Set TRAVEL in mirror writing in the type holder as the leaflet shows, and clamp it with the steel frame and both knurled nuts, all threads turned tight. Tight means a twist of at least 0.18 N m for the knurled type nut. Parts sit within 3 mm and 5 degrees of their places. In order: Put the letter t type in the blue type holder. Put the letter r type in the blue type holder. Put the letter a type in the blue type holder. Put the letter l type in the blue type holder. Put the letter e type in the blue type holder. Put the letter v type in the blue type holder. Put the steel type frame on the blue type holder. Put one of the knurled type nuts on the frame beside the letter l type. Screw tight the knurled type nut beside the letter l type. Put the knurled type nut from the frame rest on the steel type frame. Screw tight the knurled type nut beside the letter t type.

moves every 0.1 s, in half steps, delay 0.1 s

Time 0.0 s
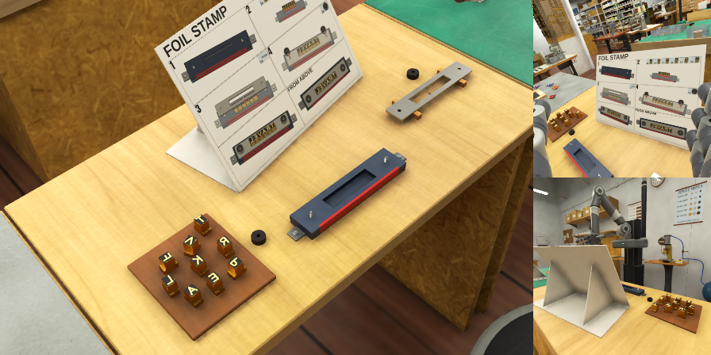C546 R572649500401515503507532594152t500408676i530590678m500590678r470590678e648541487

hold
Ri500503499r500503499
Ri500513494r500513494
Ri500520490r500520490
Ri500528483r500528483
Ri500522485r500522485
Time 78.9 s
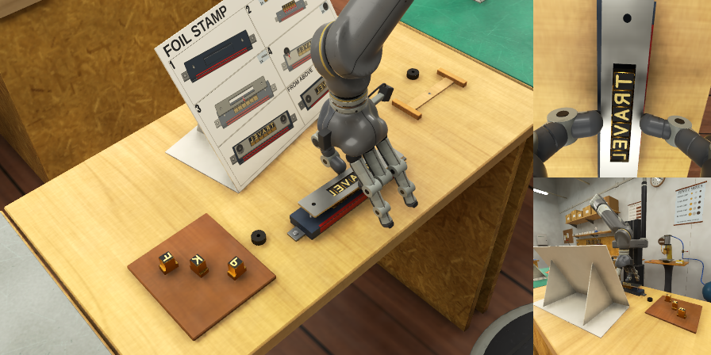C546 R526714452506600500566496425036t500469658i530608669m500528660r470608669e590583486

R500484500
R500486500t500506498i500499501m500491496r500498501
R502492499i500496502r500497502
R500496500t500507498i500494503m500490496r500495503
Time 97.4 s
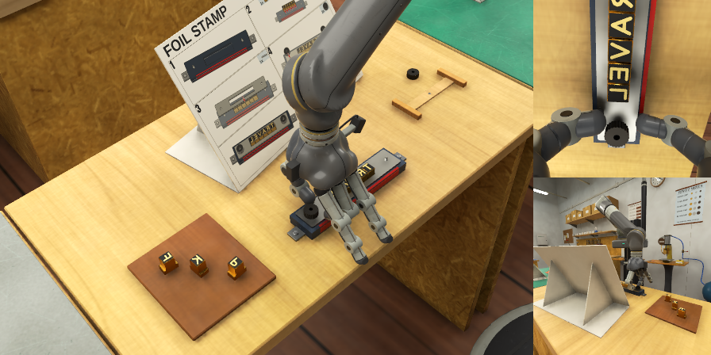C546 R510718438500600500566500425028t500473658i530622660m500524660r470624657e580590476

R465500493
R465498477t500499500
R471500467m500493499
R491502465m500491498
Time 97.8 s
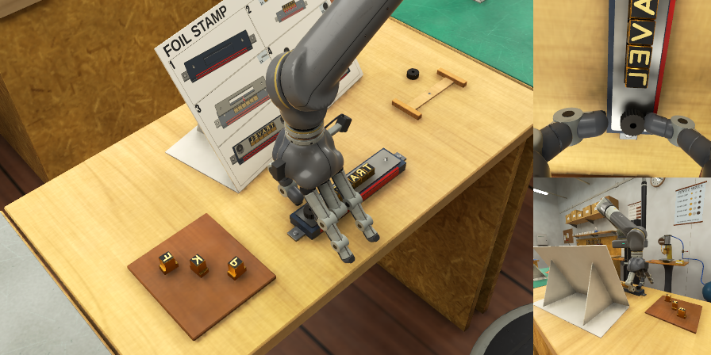C546 R504718435500600500566500425033t500474657i530622660m500530662r470624657e576594472

R519500476
R535498489m500499500
R538498507m500501500
R536500524t500502500
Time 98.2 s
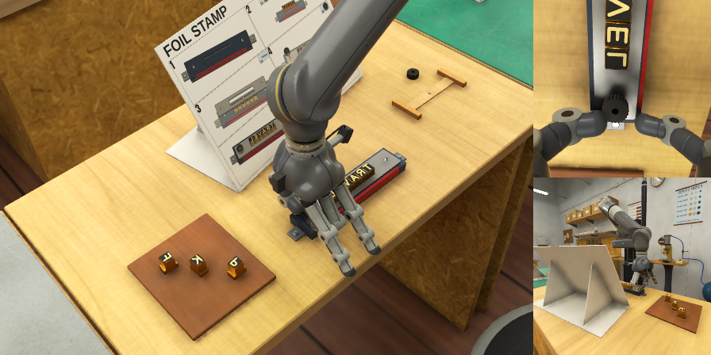C546 R507717431499600500566501425030t500470659i530622660m500523660r470624657e577590472

R527502532t500505499
R507500533t500506498
R481500524
R466502513t500501500
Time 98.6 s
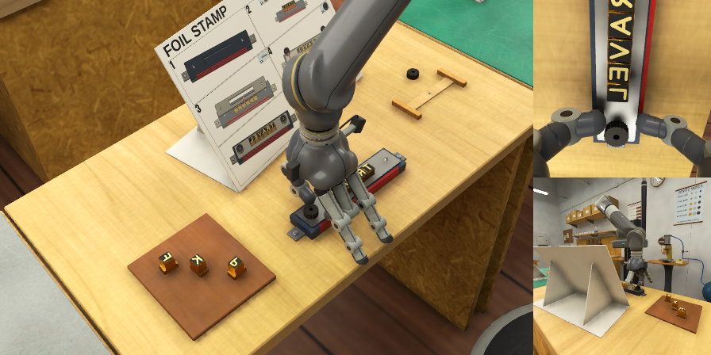C546 R510717438500600500566500425028t500473658i530622660m500524660r470624657e580590476

R465500493
R465498477
R473502468m500493498e485516479
R493502467m500491497
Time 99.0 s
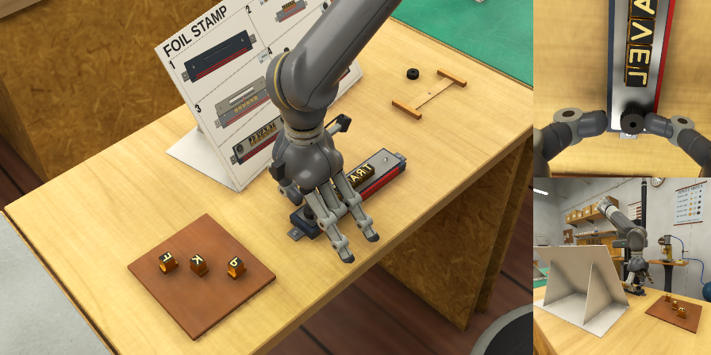C546 R503717435500600500566500425033t500474658i530622660m500530662r470624657e576594472

R519500476m500493498
R534496487m500498500
R536500506m500501501
R535502523
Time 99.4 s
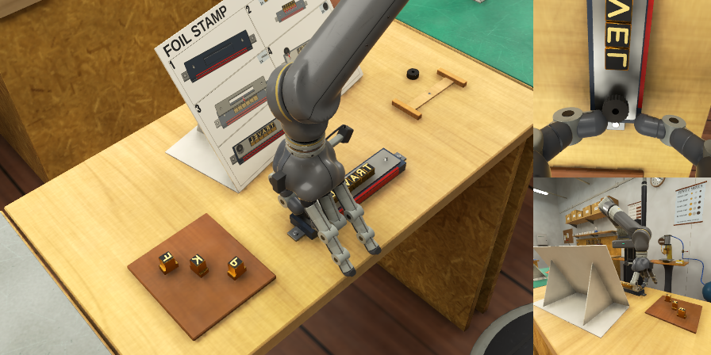C546 R507717431499600500566501425029t500470659i530622660m500522659r470624657e577590472

R527502532t500504498
R512500532t500506498m500501500
R500500521t500504498
Rt500501500
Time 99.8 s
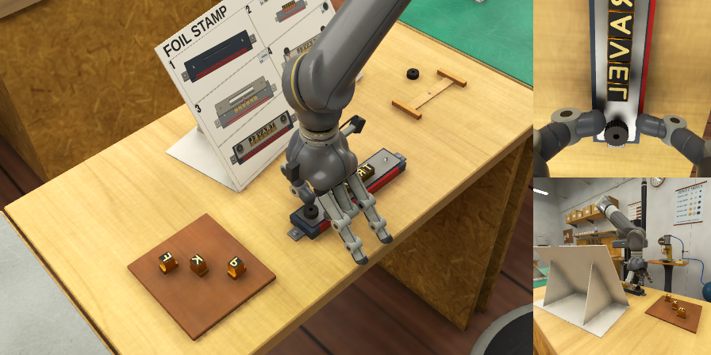C546 R511717438500600500566500425028t500473658i530622660m500524660r470624657e580589476

R500500503
hold
hold
hold
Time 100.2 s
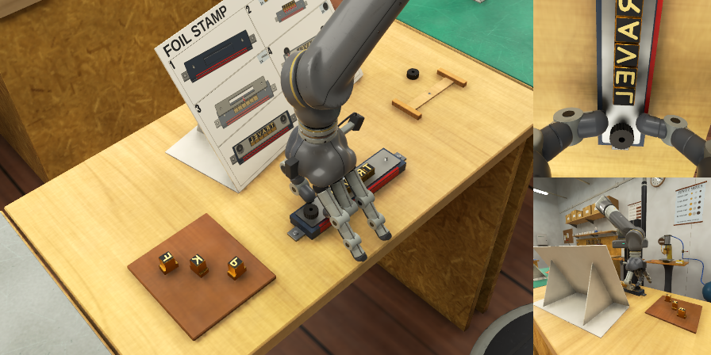C546 R511718438500600500566500425027t500474658i530622660m500524660r470624657e580589476

R484500503
R470500505
R464500492
R464498476
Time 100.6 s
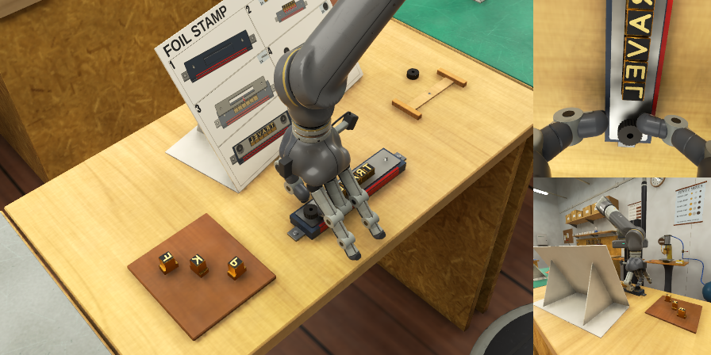C546 R507718439501600500566500425032t500474658i530622660m500529661r470624657e578592474

R473500468m500493499
R493502467m500491497
R519500476m500494498
R535498489m500498499
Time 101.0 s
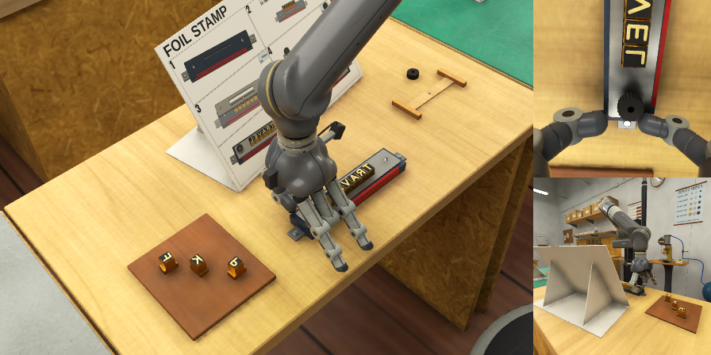C546 R503718432500600500566500425027t500473658i530622660m500524660r470624657e576592470

R536498506m500501500
R535500523e519488528
R527502532t500504498
R509502532t500506497
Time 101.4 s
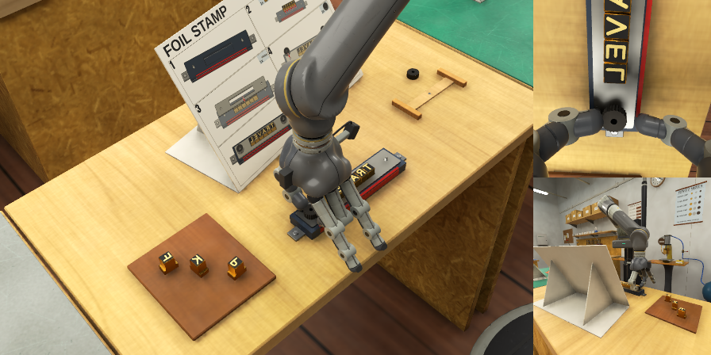C546 R510718435500600500566500425031t500470659i530622660m500524660r470624657e579589475

R484500524t500504498
R466500513t500501500
R462500493
R464498476
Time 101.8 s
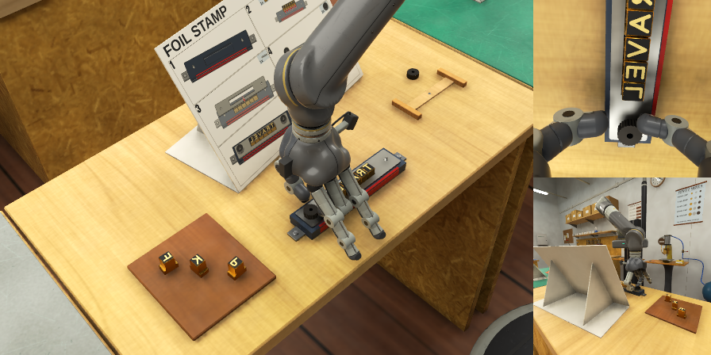C546 R507718439501600500566499425032t500474657i530622660m500529661r470624657e578592475

R474500467m500493499
R493502467m500491498
R518500474m500494499
R535498489m500499500
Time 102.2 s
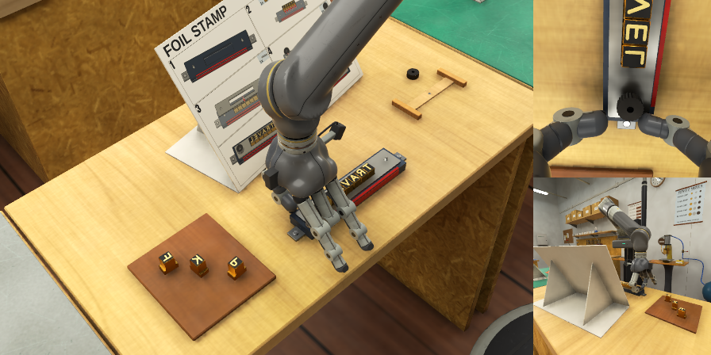C546 R503718432500600500566500425027t500473658i530622660m500524660r470624657e576592470

R538498507
R536500524
R527502532m500501500
R509500532t500506498
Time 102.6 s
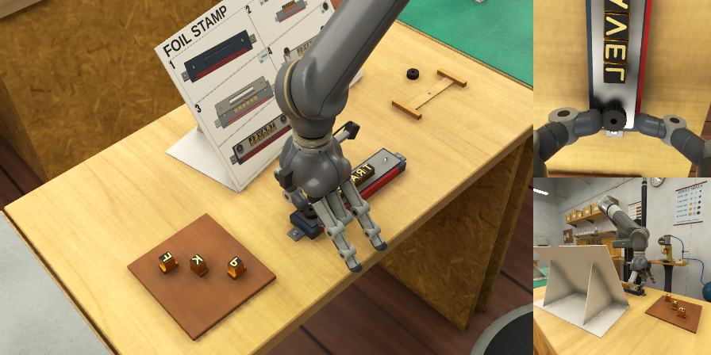C546 R510718435500600500566500425031t500470659i530622660m500524660r470624657e579589474

R482500526
R466502513t500501499
R465500493
R464498476t500499500e483522480
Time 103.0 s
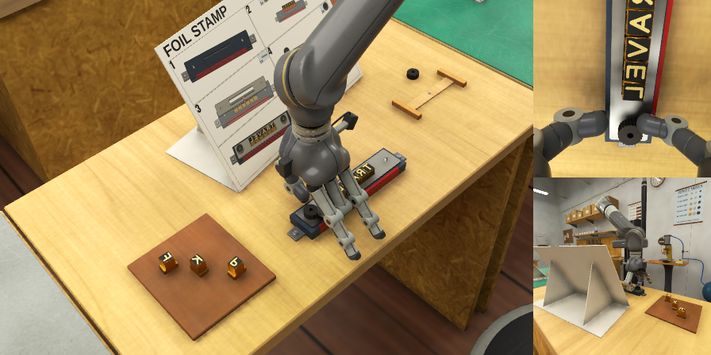C546 R507718439501600500566499425032t500474658i530622660m500529661r470624657e578592474

R471500467m500493498
R493502467m500491497
R520500475m500494498
R535498489m500499500
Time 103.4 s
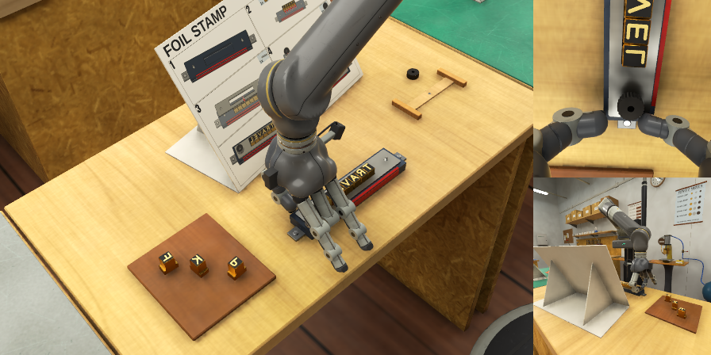C546 R503718432500600500566500425027t500473657i530622660m500524659r470624657e576592471

R535498507m500501501
R536502524
R527502532t500505498
R510500533t500506498
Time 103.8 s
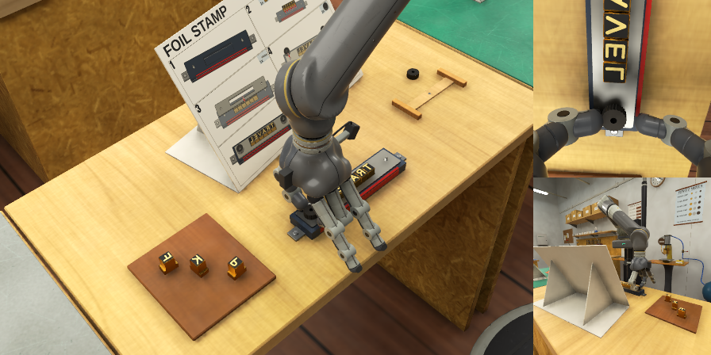C546 R510718435500600500566500425031t500469659i530622660m500524660r470624657e579589474

R482500526
R466502513t500501500
R465500493
R464498476
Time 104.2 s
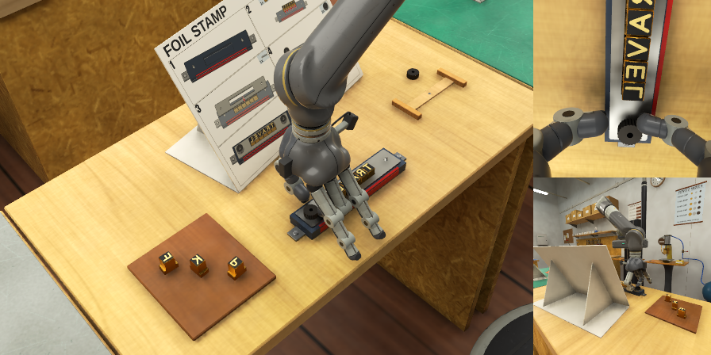C546 R507718439501600500566499425032t500474658i530622660m500529661r470624657e578592474

R471500467m500493498
R493502467m500491497
R519500476m500495498
R535498489m500499500e509486511
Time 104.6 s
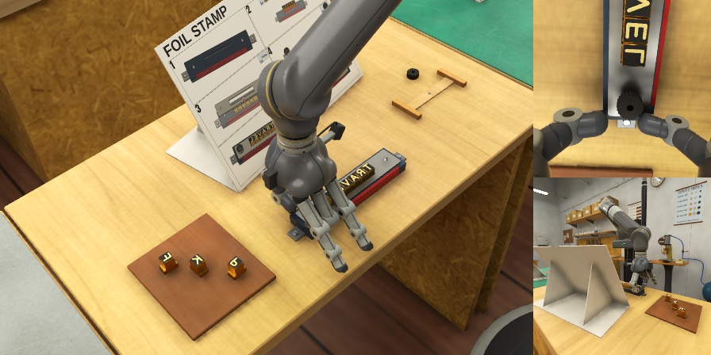C546 R504718432500600500566500425027t500474658i530622660m500524660r470624657e576592470

R538500507m500501500e517484523
R536502524t500502499
R527502532
R512502532t500506498
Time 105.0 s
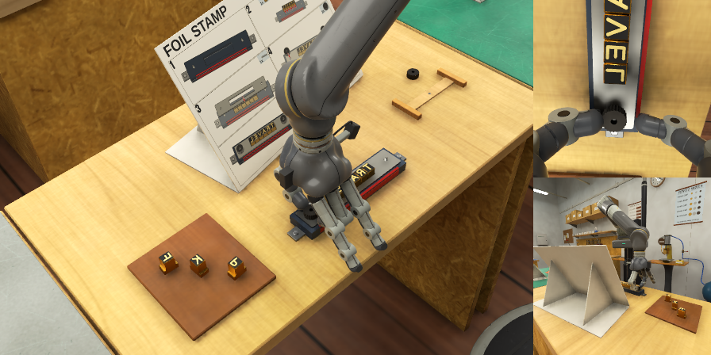C546 R510718435500600500566500425031t500470659i530622660m500524660r470624657e579589475

R500500521
Rt500501500
hold
hold
